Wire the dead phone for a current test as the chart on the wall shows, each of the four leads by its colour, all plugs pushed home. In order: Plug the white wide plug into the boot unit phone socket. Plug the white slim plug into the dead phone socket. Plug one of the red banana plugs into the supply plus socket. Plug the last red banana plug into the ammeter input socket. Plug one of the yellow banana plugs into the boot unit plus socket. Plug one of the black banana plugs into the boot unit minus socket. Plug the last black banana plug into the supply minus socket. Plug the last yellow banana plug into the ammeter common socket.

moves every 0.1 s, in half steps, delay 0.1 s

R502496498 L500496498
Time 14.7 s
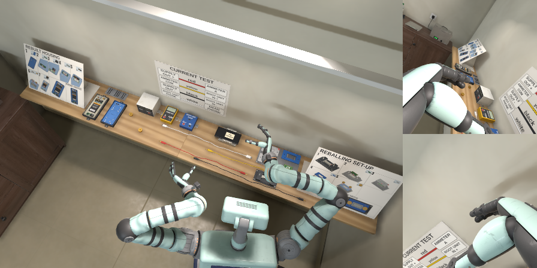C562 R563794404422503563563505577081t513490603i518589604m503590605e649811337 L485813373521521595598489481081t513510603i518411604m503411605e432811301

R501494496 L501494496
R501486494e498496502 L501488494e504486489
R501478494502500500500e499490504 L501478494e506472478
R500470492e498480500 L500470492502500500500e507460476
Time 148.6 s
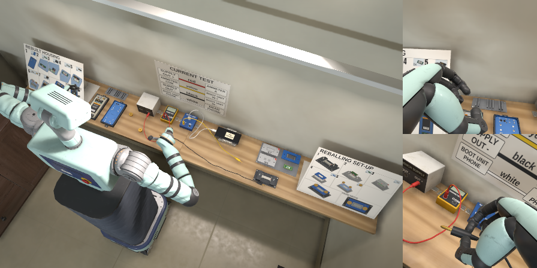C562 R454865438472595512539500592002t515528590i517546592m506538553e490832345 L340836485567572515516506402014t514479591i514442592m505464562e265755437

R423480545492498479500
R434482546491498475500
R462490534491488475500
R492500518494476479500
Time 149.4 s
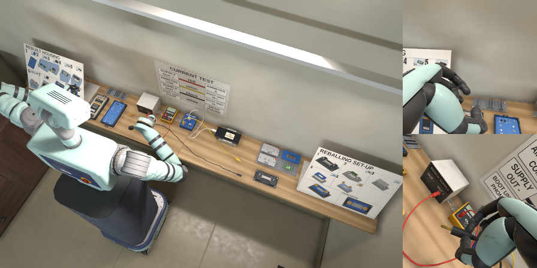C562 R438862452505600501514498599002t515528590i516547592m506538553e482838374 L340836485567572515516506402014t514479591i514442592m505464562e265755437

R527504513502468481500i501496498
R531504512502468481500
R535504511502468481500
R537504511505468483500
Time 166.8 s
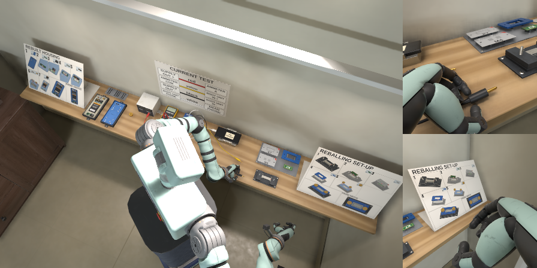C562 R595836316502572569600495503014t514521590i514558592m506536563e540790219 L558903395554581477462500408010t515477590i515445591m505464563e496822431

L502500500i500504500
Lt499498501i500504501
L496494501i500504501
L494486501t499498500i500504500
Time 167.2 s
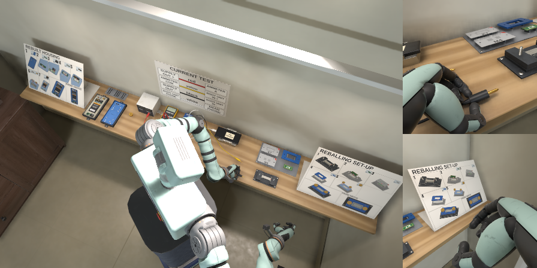C562 R595836316502572569600495503014t514521590i514558592m506536563e540790219 L559903395554581478462500408005t515473590i515449591m505464563e497822431

L492476502t500501500i500501500
L489468504t501498498i501503498m500500499e508476517
L487460505t501496497i501505497m500500497
L487456505t500494497i501507496
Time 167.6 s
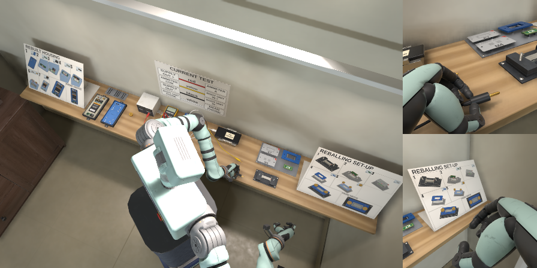C562 R595836316502572569600495503014t514521590i514558592m506536563e540790219 L557899396554581477462500408004t515473591i515451592m505464563e497818434

L493470504t500495498i501506497m500500497
Lt500495498m500500497
L498498500t501494498
Lm500500497
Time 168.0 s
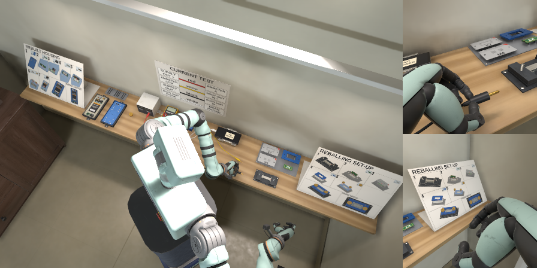C562 R595836316502572569600495503014t514521590i514558592m506536563e540790219 L556893396554581477462500408002t515472590i516453591m505464559e498814437

hold
hold
Lm500500498
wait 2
L469480517496494503500t501492496i501508496m500499498
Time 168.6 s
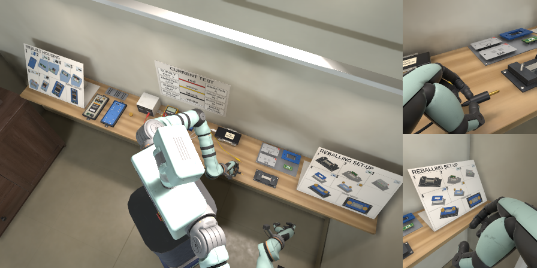C562 R595836316502572569600495503014t514521590i514558592m506536563e540790220 L556893396554581477462500408002t515472590i516453591m505463555e498815437

L438464535491488508500e475468548
L420468547489484508500t501491496i502509496e464466554
L413478553491482506500e454472553
L409484556493484506500e445476550
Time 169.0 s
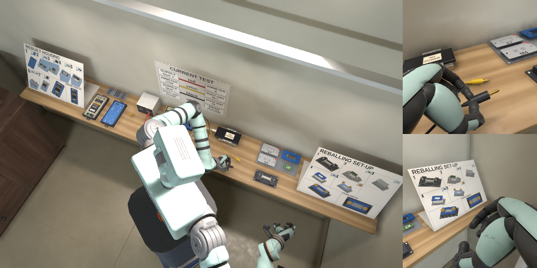C562 R595836316502572569600495503014t514521590i514558592m506536563e540790220 L542887404553582478471493405002t515472590i516453591m505462553e493809446

L407488556493484506500e438478548
L407490554493482506500e433480542
L407490554493482504500e429478539
L407492552493482504500
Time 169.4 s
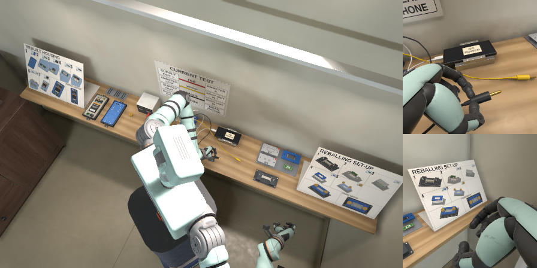C562 R595836316502572569600495503014t514521590i514558592m506536563e540790219 L519885418552583480486485402002t515472590i518453592m505462553e475803458

L407492552495482503500
L406492550494482501500
L406492548494482501500e419468521
L406488548495482503500e422458516
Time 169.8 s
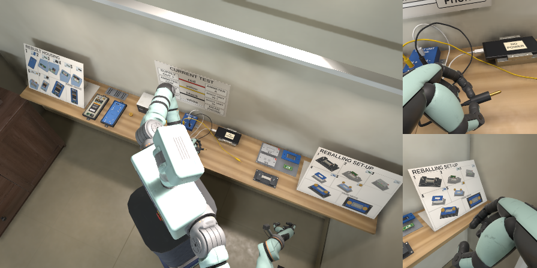C562 R595836316502572569600495503014t514521590i514558592m506536563e540790219 L501883428553583483498481402002t515472590i518453592m505462553e460798463

L403486547495480503500
L405482544494480501500e396454501
L405480542494480499500
L404474540494480499500
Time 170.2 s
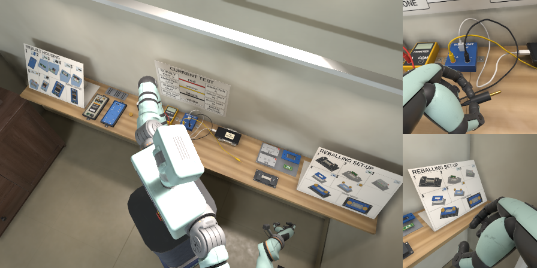C562 R595836316502572569600495503014t514521590i514558592m506536563e540790220 L480880438554583487513476404002t515472590i518453592m505462553e440789465

L406470538494478501500t502490495
L407468536494478501500e421430474
L407466534494478499500
L407464534494476499500
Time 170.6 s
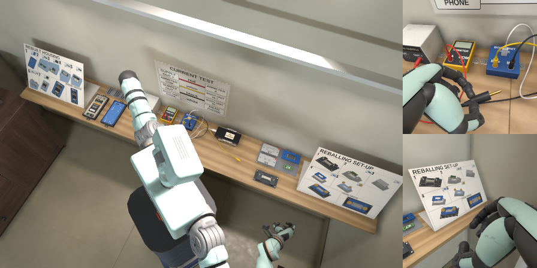C562 R595836316502572569600495503014t514521590i514558592m506536563e540790220 L459874446556582492529472409002t515472590i518453592m505462553e421774461

L405468534494474499500
L406476538494472499500
L407484542494470499500
L409500545493468497500
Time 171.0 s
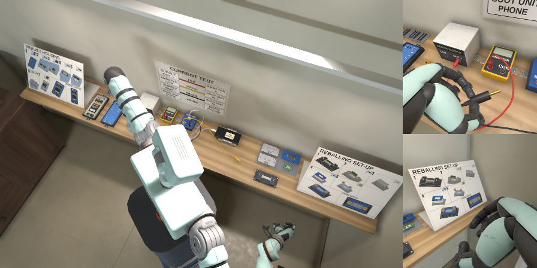C562 R594836316502572569600495503014t514521590i514558592m506536563e540790220 L435868456558581501549466420002t515472590i518453592m505462553e409756452

L414518550493466497500
L423538553493464497500
L436552554493462497500
L448562554493462497500t503490495
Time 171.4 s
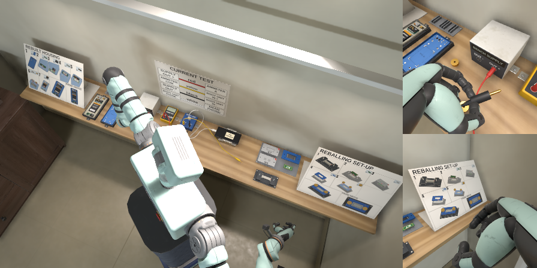C562 R594836316502572569600495503014t514521590i514558592m506536563e540790219 L419874466559580511565461435002t515472590i518453592m505462553e409758452

L458568554495462497500
L469568549497464496500
L478562543497464496500
L489548537497466496500
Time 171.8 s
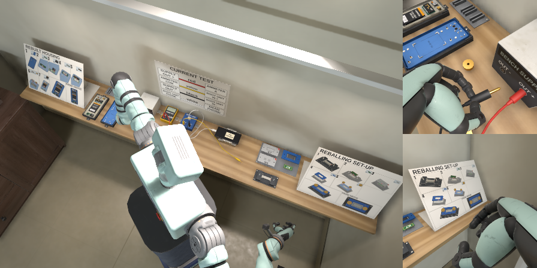C562 R594836316502572569600495503014t514521590i514558592m506536563e540790220 L409889478558578524578455457002t517472590i518453592m505462553e414772457

L496536531498472498500
L501524526500480500500
L504516522500488500500
L505508513
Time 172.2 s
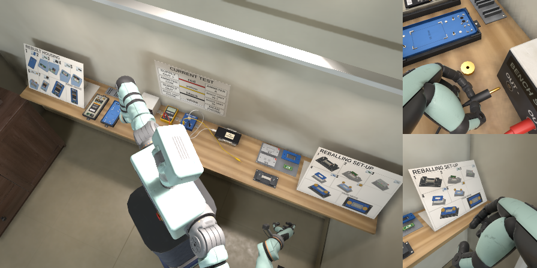C562 R594836316502572569600495503014t514521590i514558592m506536563e540790220 L408897485554577533584453472002t517472590i518453592m505462553e417781459

hold
hold
hold
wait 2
L504496497
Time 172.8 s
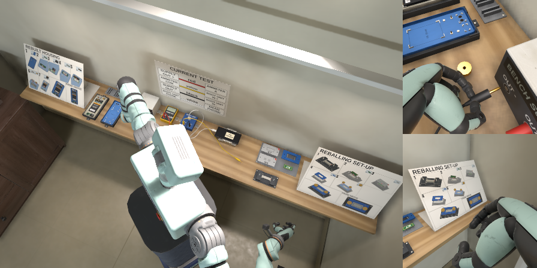C562 R594836316502572569600495503014t514521590i514558592m506536563e540790220 L408897486553577534584453473002t517472590i518453592m505462553e418782459

hold
hold
hold
L503498504494504501500
L503496505489506504500
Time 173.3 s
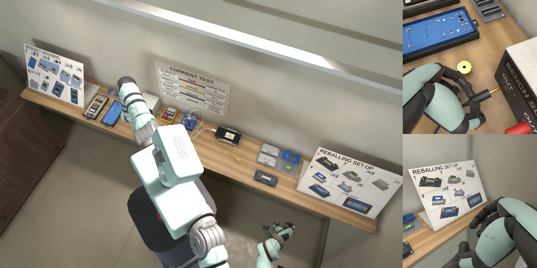C562 R594836316502572569600495503014t514521590i514558592m506536563e540790220 L409897486553578533584453473002t517472590i518453592m505462553e418782459

L502494508485506507500
L504494507487506507500
L504496507493504504500
L504498507496502501500
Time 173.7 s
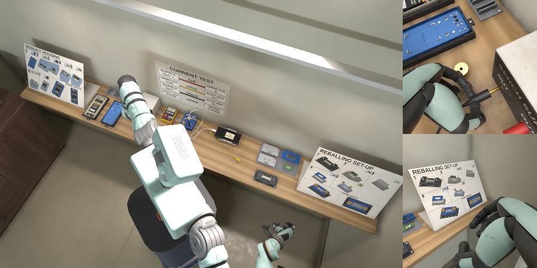C562 R594836316502572569600495503014t514521590i514558592m506536563e540790220 L409897487552582524585454474002t517472590i518453592m505462553e419780460

L504498507
L504496507t502491496i500510494
hold
L502498502
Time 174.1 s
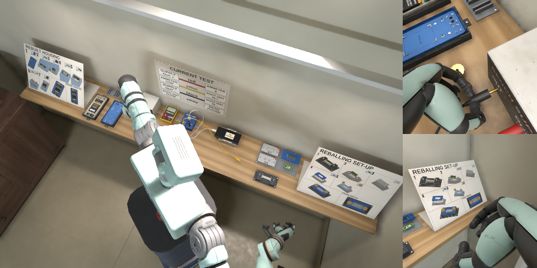C562 R594836316502572569600495503014t514521590i514558592m506536563e540790220 L410897489551583522585454474002t516472590i517453592m505462553e419780460

Li501507496
hold
L500498502t502488494i502509494
Lt503481489i504515489
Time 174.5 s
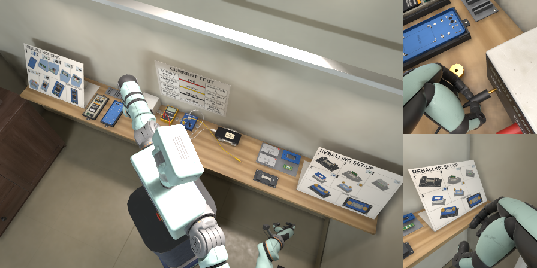C562 R595836316502572569600495503014t514521590i514558592m506536563e540790220 L410897489552583522585454474002t517472590i515454592m505463553e419780460

Lt503478486i505518486
L500498502t504477486i505519486
L501498504
L502498508t503477486
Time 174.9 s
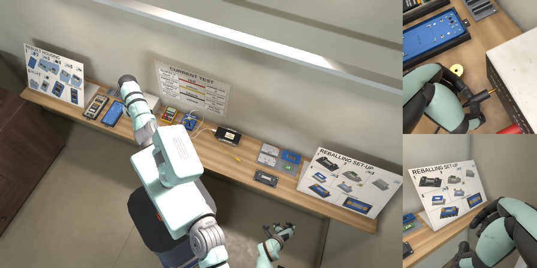C562 R595836316502572569600495503014t514521590i514558592m506536563e540790220 L410897489552583522585454474001t516472590i516454591m505463553e419780460

L505498513i505519485
R500498502 L505498515
L508498517
L508498517
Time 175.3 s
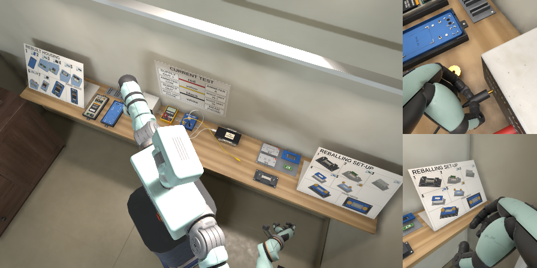C562 R594836316502572569600495503014t514521590i514558592m506536563e540790220 L411897491552583522585454474001t515471591i515454592m505463553e420780460

L508498519
L510498520
L510500520
L510500520
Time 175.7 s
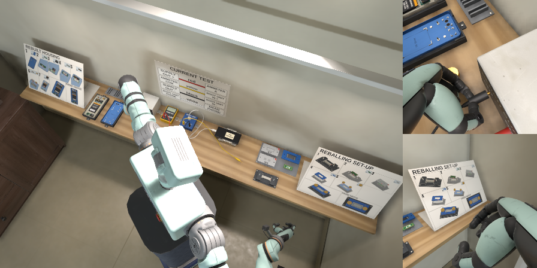C562 R594836315502572569600495503014t514521590i514558592m506536563e540790220 L411896491551583522585454474000t514471590i515453592m505463553e420780461

hold
hold
hold
L503498505t503488494i502512493
L500498498t499500500i500501500
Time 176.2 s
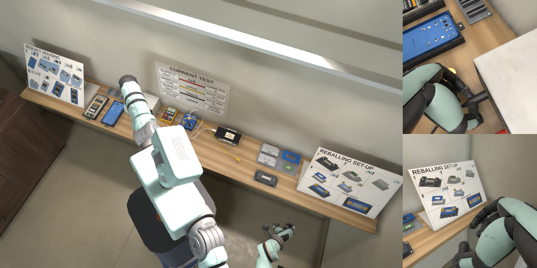C562 R594836315502572569600495503014t514521590i514558592m506536563e540790220 L411897492551583522585454474000t514471590i515453592m505463553e420780461

L500498498t500501500i500499500
L502496500t499502500i499498500
Lt500502499i499498499
L500494498t500503499i499498499
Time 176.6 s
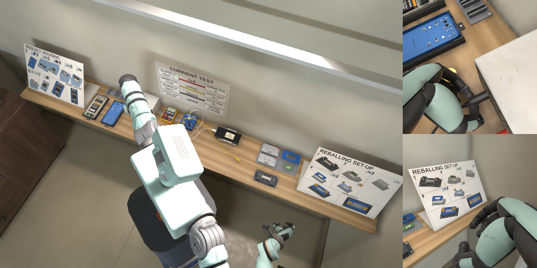C562 R595836316502572569600495503014t514521590i514558592m506536563e540790220 L411897492552583522585454474003t514473591i515451593m505463553e420780461

L493486495t500508500i499491499m500501503
L488476490500502500500t500507501i499490499m500500505
L485466475503516504500t500504500i499493499m500500505
L487460456505528505500i500498500m500500505
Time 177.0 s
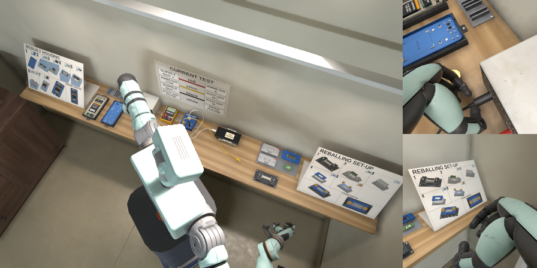C562 R595836316502572569600495503014t514521590i514558592m506536563e540790220 L409893490552583521585455472014t514480591i514442591m505463556e417775459

L498462439507534505500m500500504
L513466424509536504500m500501504
L527470415509534504500
L541474412509532504500
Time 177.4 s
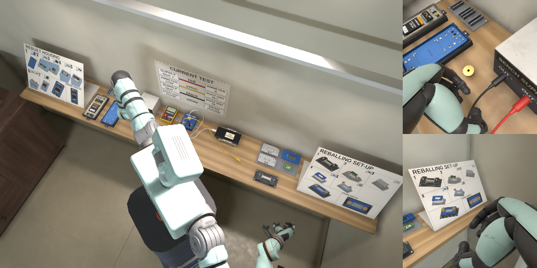C562 R594836316502572569600495503014t514521590i514558592m506536563e540790220 L409886475552584513576461448014t514480590i514442592m505464562e413768457

L551478412509530502500e486498491
L558482414506530501500
L563486420506528501500
L570488424508526500500
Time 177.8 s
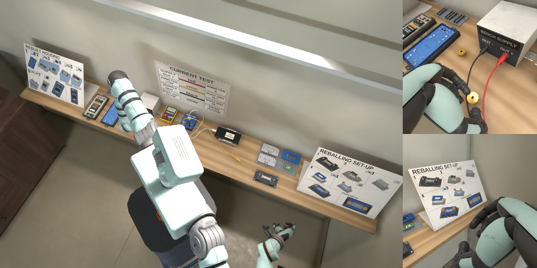C562 R594836316502572569600495503014t514521590i514558592m506536563e540790219 L419882458552585507565466432014t514480590i514442592m505464562e412768456

L575492427508526500500
L578494431506526499500
L583496436506526499500
L586498441508524498500
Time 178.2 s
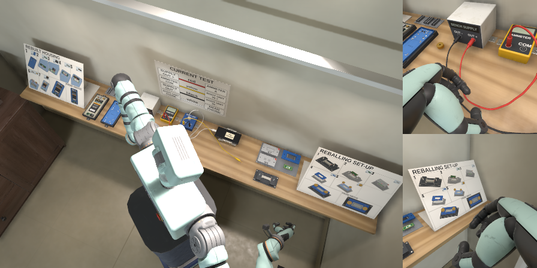C562 R594836316502572569600495503014t514521590i514558592m506536563e540790219 L435880442552586502550471419014t514480590i514442592m505464562e414776458

L589498447508524498500
L592498450506524499500
L593500456505524497500e552566505
L594500460507524496500
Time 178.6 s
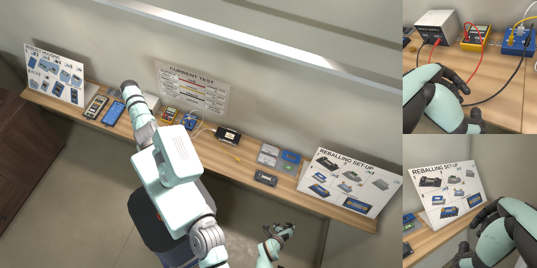C562 R595836316502572569600495503014t514521590i514558592m506536563e540790219 L457880428552586496532476408014t514480590i514442592m505464562e424794460

L597502466508524498500
L598504469506524499500
L599502475505524497500
L598504482505524497500
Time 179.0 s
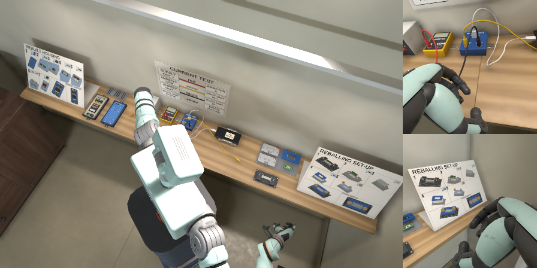C562 R595836316502572569600495503014t514521590i514558592m506536563e540790219 L476881421552585492516481403014t514480590i514442592m505464562e435804460

L601506485505524497500e573522497
L600504489505524495500e571512497
L599506496505524495500
L600508500505524495500
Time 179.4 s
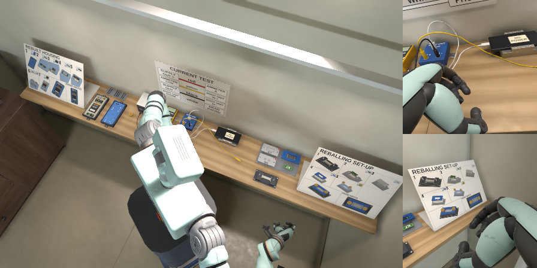C562 R595836316502572569600495503014t514521590i514558592m506536563e540790219 L502883418552584485495486401014t514480590i514442592m505464562e454810459

L601508504507526494500
L600508508507528494500
L597510515505530495500e546490497
L596514519505532493500e542488497
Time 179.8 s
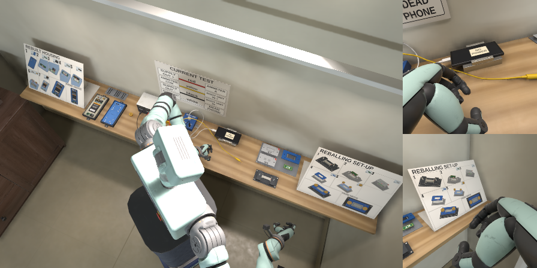C562 R595836316502572569600495503014t514521590i514558592m506536563e540790220 L522885418551584480477491403014t514480590i514442592m505464562e463810458

L590516522505532493500
L581516526505532493500
L565522527504532491500e522496496
L548522525504528491500e519498494
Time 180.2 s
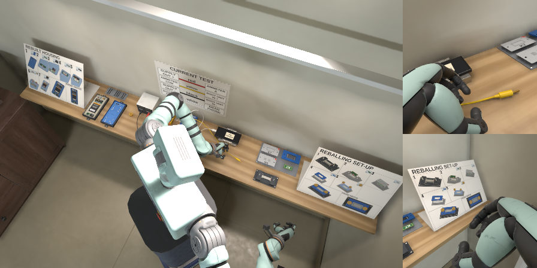C562 R595836316502572569600495503014t514521590i514558592m506536563e540790219 L543889422549582471454496411014t514480590i514442592m505464562e471809457

L522512516503516495500
hold
L496500501500502500500
hold
